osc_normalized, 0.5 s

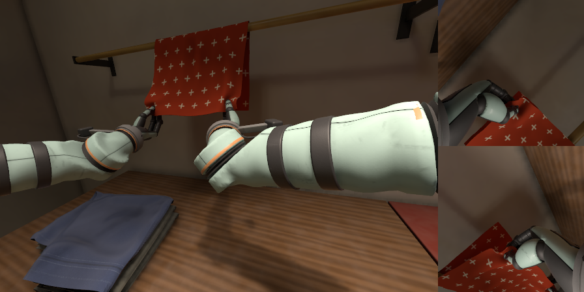R 786 52 1091, 66 8 75, 74 9 -67, 0, tips 14 41 101, 18 46 105, 6 45 104. L 839 262 1084, 65 -12 75, -73 14 66, 0, tips 14 -40 102, 17 -46 104, 5 -44 103. Base. Head 9 -11. Camera 355 14 1122, 94 14 -29, 13 -99 -7

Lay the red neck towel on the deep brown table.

[-0.065, 0.018, 0.025, -0.008, 0.042, -0.009, 1.00, 0.000, 0.000, 0.000, 0.000, 0.000, 0.000, 0.000, 0.000, 0.000, -0.051, 0.009, 0.035, 0.005, 0.058, 0.014, 1.00, 0.000, 0.000, 0.000, 0.000, 0.000, 0.000, 0.000, 0.000, 0.000, 0.000, 0.000, 0.000, 0.000, 0.000]
